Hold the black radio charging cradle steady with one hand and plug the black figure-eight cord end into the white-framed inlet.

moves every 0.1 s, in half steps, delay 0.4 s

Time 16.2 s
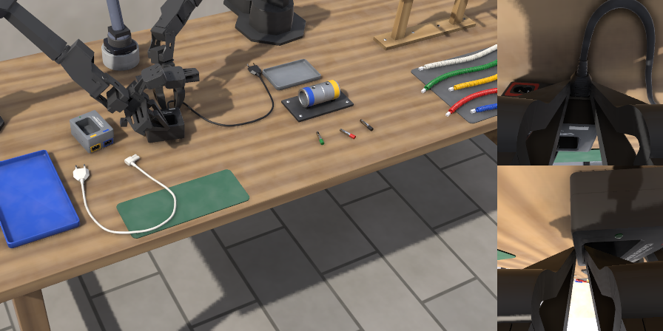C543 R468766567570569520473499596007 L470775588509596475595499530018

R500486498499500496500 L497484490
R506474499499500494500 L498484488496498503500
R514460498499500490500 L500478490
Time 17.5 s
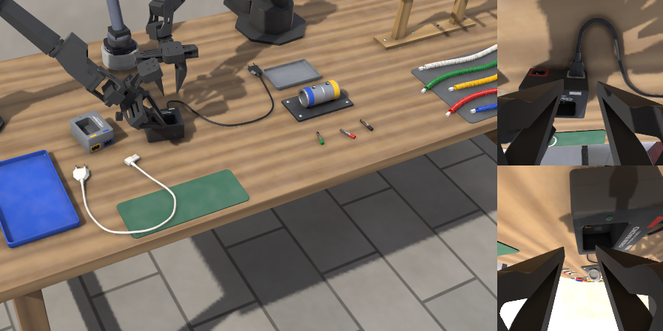C543 R465759566569569521474497596030 L469759594509597476595498530032

hold
R495466497
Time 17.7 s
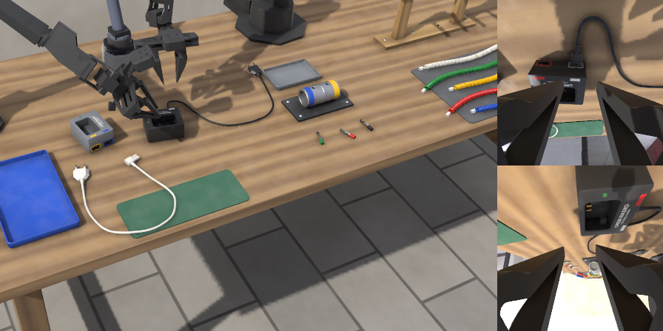C543 R462751564570568521474497596030 L469752594509597476595498530032

hold
hold
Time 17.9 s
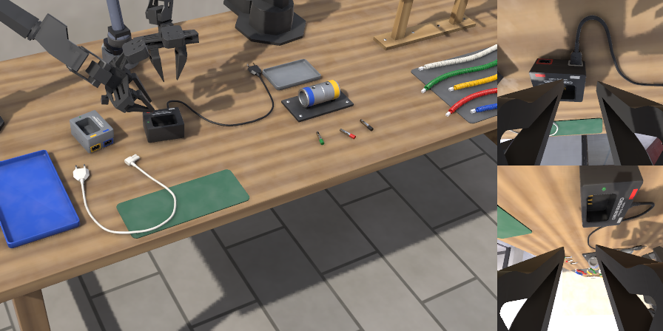C543 R459745562570568522472498596030 L469752595509597476595498530032

hold
hold
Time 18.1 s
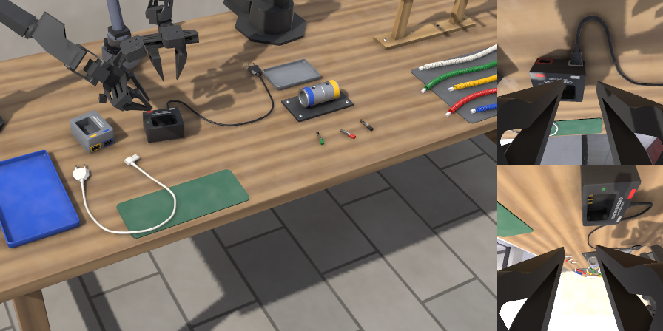C543 R459745562570568522472498596030 L469752595509597476595498530032

hold
hold
